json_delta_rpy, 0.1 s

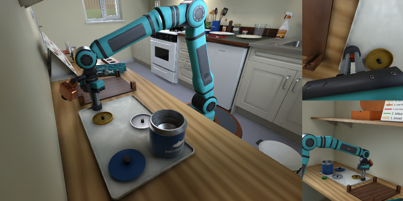R 652 -412 47, 0 0 -100, -9 100 0, 13. Camera 1075 169 440, -74 -45 -51, -51 86 -2

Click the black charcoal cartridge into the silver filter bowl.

{"arm": {"position": {"x": 1.2, "y": 12.3, "z": 15.8}, "grip": 0.00}}
